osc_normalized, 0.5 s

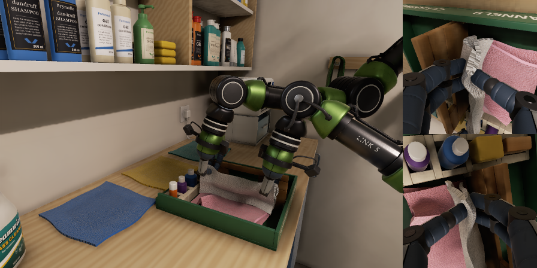R 624 125 108, 20 -48 -86, -14 -88 46, 1, tips 0 -10 143, 12 7 146, -12 11 145. L 460 130 99, 19 -48 -86, 13 88 -46, 2, tips 0 9 143, 12 -11 146, -12 -9 146. Base. Camera 371 696 386, 43 -86 -27, -89 -45 2

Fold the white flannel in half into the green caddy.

[0.000, 0.120, -0.047, 0.013, -0.010, 0.012, 1.00, 0.000, 0.000, 0.000, 0.000, 0.000, 0.000, 0.000, 0.000, 0.000, 0.002, 0.119, -0.048, 0.008, 0.021, -0.002, 1.00, 0.000, 0.000, 0.000, 0.000, 0.000, 0.000, 0.000, 0.000, 0.000, 0.000, 0.000, 0.000]
